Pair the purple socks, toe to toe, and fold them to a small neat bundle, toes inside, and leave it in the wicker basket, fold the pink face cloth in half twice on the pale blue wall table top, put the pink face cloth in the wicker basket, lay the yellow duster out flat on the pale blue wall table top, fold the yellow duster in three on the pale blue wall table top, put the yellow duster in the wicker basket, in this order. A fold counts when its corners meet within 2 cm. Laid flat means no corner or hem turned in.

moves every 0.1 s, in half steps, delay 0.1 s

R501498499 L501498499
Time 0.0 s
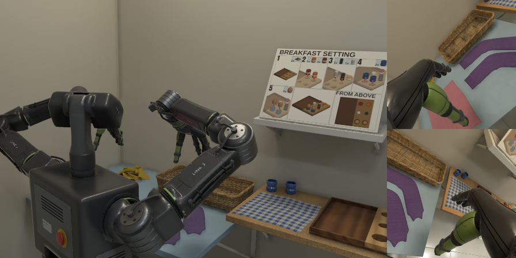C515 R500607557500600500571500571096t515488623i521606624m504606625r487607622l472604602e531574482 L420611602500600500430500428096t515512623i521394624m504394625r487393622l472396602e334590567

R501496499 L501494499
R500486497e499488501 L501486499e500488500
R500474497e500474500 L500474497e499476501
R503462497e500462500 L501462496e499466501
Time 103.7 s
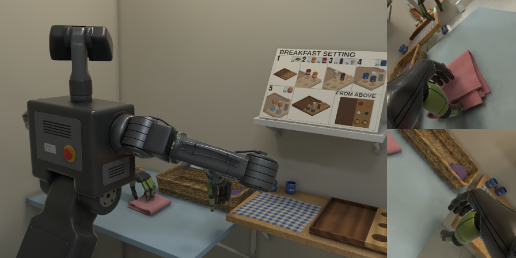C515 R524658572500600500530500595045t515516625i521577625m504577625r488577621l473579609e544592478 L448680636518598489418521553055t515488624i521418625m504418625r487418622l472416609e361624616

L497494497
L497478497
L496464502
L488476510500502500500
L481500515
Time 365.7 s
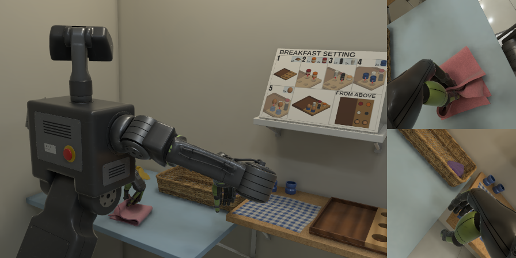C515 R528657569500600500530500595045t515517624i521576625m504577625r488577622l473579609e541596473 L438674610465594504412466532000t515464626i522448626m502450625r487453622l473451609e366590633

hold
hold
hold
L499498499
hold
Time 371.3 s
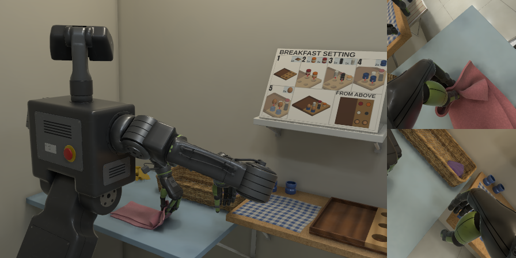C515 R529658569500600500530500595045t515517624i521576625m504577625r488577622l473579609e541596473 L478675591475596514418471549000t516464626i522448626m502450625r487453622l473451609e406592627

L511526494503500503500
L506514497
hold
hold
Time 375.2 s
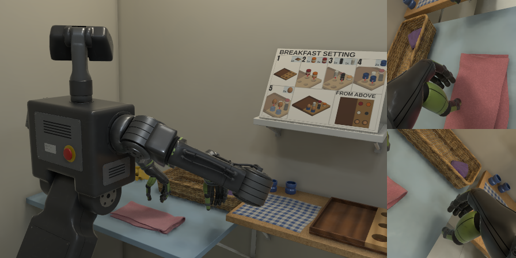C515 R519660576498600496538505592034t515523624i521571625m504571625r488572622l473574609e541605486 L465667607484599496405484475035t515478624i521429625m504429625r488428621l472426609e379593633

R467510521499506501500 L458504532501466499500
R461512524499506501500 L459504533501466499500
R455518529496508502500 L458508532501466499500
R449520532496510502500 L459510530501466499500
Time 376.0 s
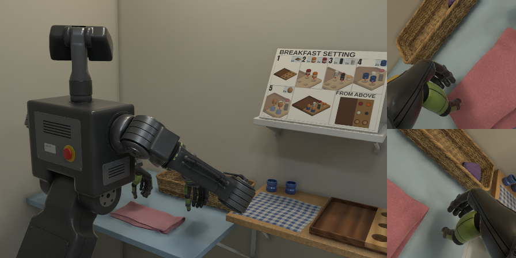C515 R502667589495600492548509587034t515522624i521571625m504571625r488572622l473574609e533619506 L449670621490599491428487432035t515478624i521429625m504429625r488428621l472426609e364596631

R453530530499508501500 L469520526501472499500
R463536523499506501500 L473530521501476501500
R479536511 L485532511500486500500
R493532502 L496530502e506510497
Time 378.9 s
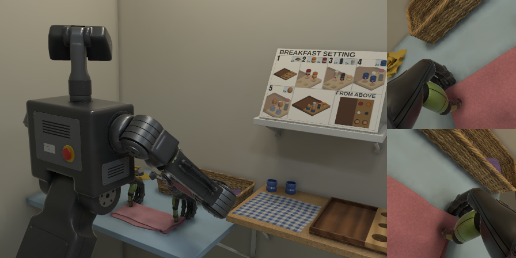C515 R492684598494599490553512584034t515522625i521570625m504571625r488572622l473574609e523628516 L442683630494599491447489416035t515478625i521430625m504428625r488428621l472426609e361602628

Li501495501
Li501494501m500501500
Rt500507499i500495500m500495500r500494500l500496500 Lt500495500i500503500m500505500r500504500l500505500
R500506497499502501500m500495500 Li500504500
Ri500494500m500495500r500494500l500496500 Li500504500m500505500r500504500l500505500
Rt500505500i500494500m500495500r500494500l500495500 Lt500496500i500504500m500505500r500504500l500505500
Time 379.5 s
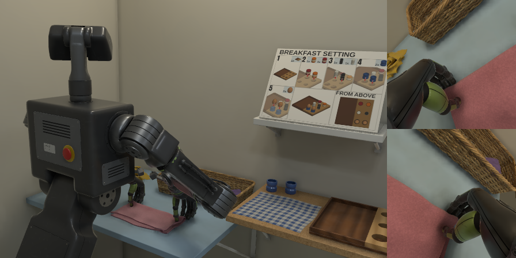C515 R492684598493599491554512583025t515527624i521566626m504568625r488567622l472570610e522628516 L442683630494599491447489416027t515475624i521433625m504432625r488432621l472431609e361602628

R497504494i500494500m500495500r500494500l500495500 L497504494t500496500i500504500m500505500r500504500l500505500
Rt500504500i500494500m500495500r500494500l500494500 Lt500496500i500504500m500505500r500504500l500505500
Rt500505500i500494500m500495500r500494500l500494500 Lt500495500i500504500m500505500r500504500l500505500
Rt501505500i500494500m500495500r500494500l500494500 L497504497t500495500i500504500m500505500r500504500l500505500
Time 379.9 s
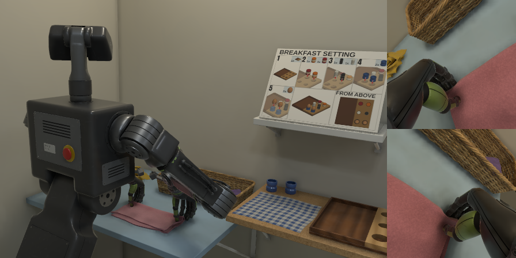C515 R491684598493599490554512583016t514530625i521559626m504562625r488559622l472563610e522628516 L442683630493599490447488416019t515472625i521437625m504439625r488437621l472437609e361602628

Rt501506500i500494500m500495500r500494500l500494500 Lt500495500i500504500m500505500r500504500l500505500
R503506497t501502500i500493500m500494500r500494499l500494500 L499506499t500494500i500504500m500505500r500504500l500505500
Ri500493499m500494500r500494499l500494500 Lt500493499i500504500m500505500r500504500l501505500
R501504499i500492498m500494499r500495500l500494500 L499504499t500497499i500505500m500505500r500504500l501505500
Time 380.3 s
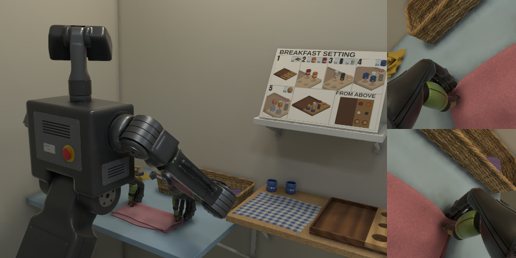C515 R491684597493599490554512583009t515530625i521553626m504556626r488552621l472556610e522628516 L442683630493599490446488416012t515470625i521442625m504444626r488442621l472443609e361602628

Rm500493499r500496500l501494500 Li500505500m500506500r500504500l500505500
Rm500494499r500497500l501495499 Li500505500m500506499r500504500l500505500
Rm500494500 Li500506499m500507499r500504500l500505500
R500504494t501513497i499495498m501497498 Li500506499r500505500
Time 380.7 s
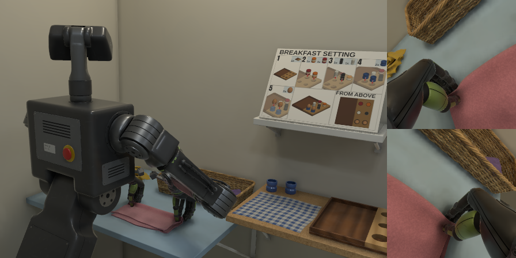C515 R491684598493599490554513583007t514529625i521550625m503551626r488547622l473549609e522628517 L442683630493599490446488416008t515471625i521447626m504450626r488447621l472449609e361602628

Rt503527491i498487495m501494496 Li500506499r500505500
Rt505538484i498481491m501491494 Lr500505500
Rt505539482i498479490 Lt501489498m501504498
Lt502475492i498510495m501508496
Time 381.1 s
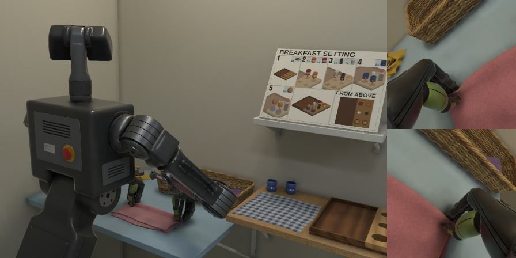C515 R491684598493599490554513583003t514532625i520549625m503551626r488547621l473549609e522628516 L442683630493599490446488416006t515472625i522450625m504451626r488452622l472451609e361602628

Rm502489494 Lt504463485i498516492m501511494
Rt505539482 Lt505461483i498518491m501512493
hold
Lt505463483i499519491
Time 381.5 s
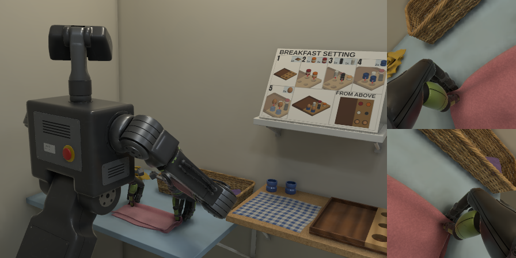C515 R491684597493599490554512583002t515533625i521549625m507551626r488547621l473549609e522628516 L442683630493599490446488416003t514468624i520450625m503451626r488453622l472451609e361602628

Lt505462483i498520491
hold
hold
Lt505461482i497520490
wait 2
R497490492 L494490492
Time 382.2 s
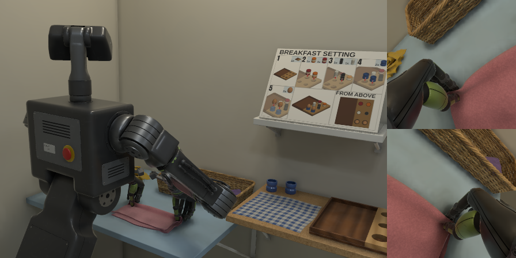C515 R491684597493599490554512583002t515533625i521549625m507551626r488547621l473549609e522628516 L442683630493599490446488416002t515468625i521451625m503451627r488453622l472451609e361602628

R492476485 L491476486499502501500
R488462481499500499500 L488464481
R485456478 L485458475
R485454478499502499500 L485458475499500501500
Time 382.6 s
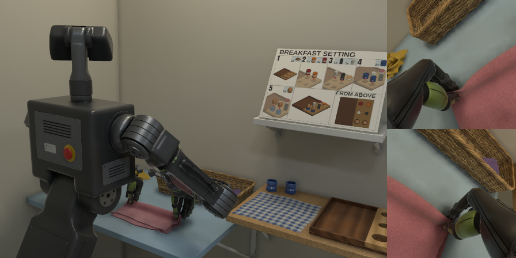C515 R490680595493599489554513583002t515533625i521549625m507551626r488547621l473549609e523628516 L441679628493599489446487417002t515467625i521450625m503450627r488453622l472451609e359600629

R486460479 L488462478
R492476488i497479489 L494478486
R497492494 L498492496
hold
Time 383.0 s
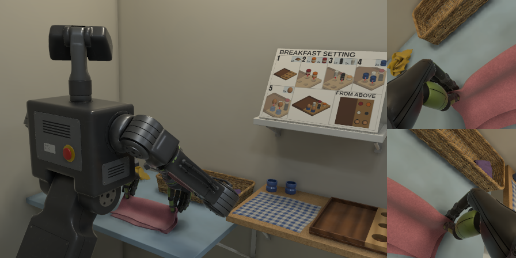C515 R487672592493599489555513583002t515534625i522550626m507551626r488547621l473549609e524627516 L438672623492599489446486417002t515467625i521450625m503450627r488453622l472451609e356598629

hold
hold
R494480489497498503500 L492480488496502502500
R486460479493498505500 L486460477493502502500
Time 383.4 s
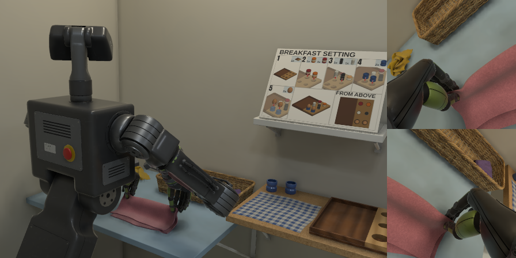C515 R487672592493599489555513583002t515534625i522550626m507552626r488547621l473549609e524627516 L438672624492599489446486417002t515467625i521450625m503450627r488453622l472451609e356598629

R479444470490500508500e508484515 L480442468490500505500e487468505
R471434463489500509500 L476434461488500508500e486462506
R474430460486498509500 L473432459488500508500e486462503
R474434460485498508500e507476528 L473434459486500509500e486468501
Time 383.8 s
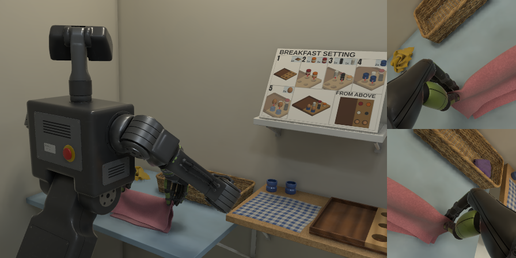C515 R482661586488598483554521582002t515534625i522550626m507552626r488547621l473549609e525624519 L434661618489598482446479418002t515467625i521451625m503450627r488453622l472451609e353592629

R477448468488498508500e513466528 L479448467488500508500e492476500
R483464477492500506500e514466523 L483464477492500506500
R492480488494500503500e509480514 L492480488494500503500
hold
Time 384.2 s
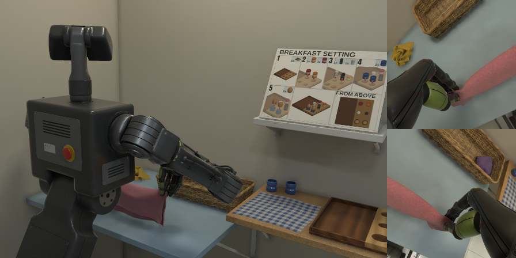C515 R477649579483595475552530580002t515534625i522550626m507551626r488547621l473549609e528618524 L428649611484595475448470420002t515467625i521451625m503451627r488453622l472451609e350586630

hold
hold
hold
hold
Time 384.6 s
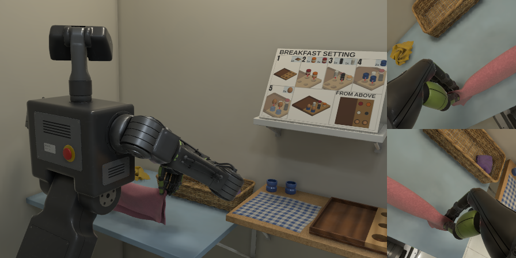C515 R477649579483595474551532580002t515534625i522550626m507551626r488547621l473549609e528618524 L428649610484595473448469421002t515467625i521451625m503451627r488453622l472451609e350586630

hold
hold
hold
hold
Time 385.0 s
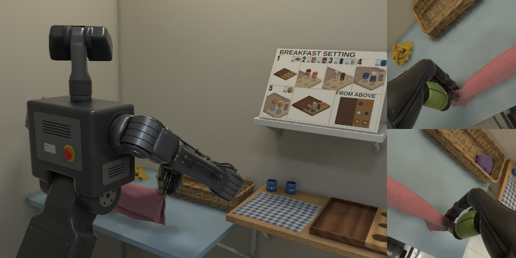C515 R477649579483595474551532580002t515534625i522550626m507551626r488547621l473549609e528618524 L428649610483595473448469421002t515467625i521451625m503451627r488453622l472451609e350586630

hold
hold
hold
hold
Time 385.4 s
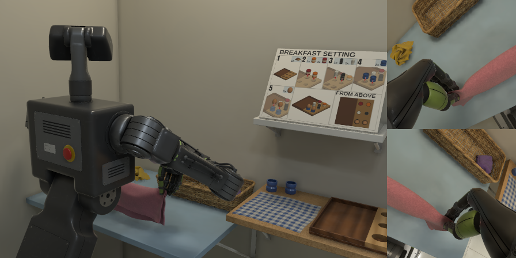C515 R477649579483595474551532580002t515534625i522550626m507551626r488547621l473549609e528618524 L428649610483595473448469421002t515467625i521451625m503451627r488453622l472451609e350586630

L500498497
hold
hold
hold
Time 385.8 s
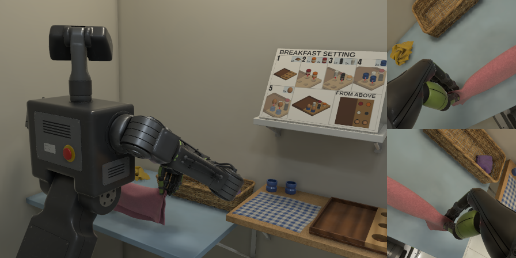C515 R477649579483595474551532580002t515534625i522550626m507551626r488547621l473549609e528618524 L428649610483595473448469421002t515467625i521451625m503451627r488453622l472451609e350586630

hold
hold
hold
hold
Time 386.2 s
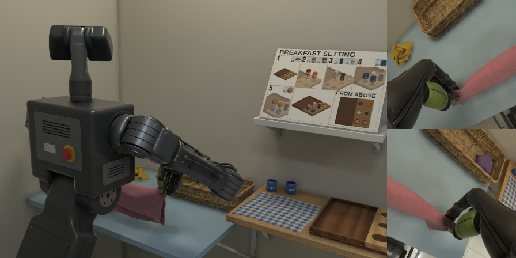C515 R477649579483595474551532580002t515534625i522550626m507551626r488547621l473549609e528618524 L428649610483595473448469421002t515467625i521451625m503451627r488453622l472451609e350586630

hold
hold
hold
R506512508e508490500 L506512508501500501500
R514526521501500499500e513482501 L517526520
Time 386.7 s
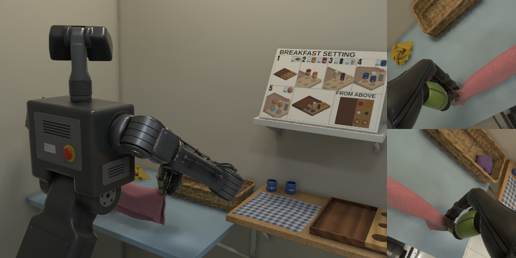C515 R477649579483595474551532580002t515534625i522550626m507551626r488547621l473549609e528618524 L428649611483595474448469421002t515467625i521451625m503451627r488453622l472451609e350586630

R524532536504502498500e508486500 L526532534503498500500
R530532547506502497500 L530532547507498498500
R533532549507500495500 L532532551508500497500
R532532551508500497500 L532532554508500494500
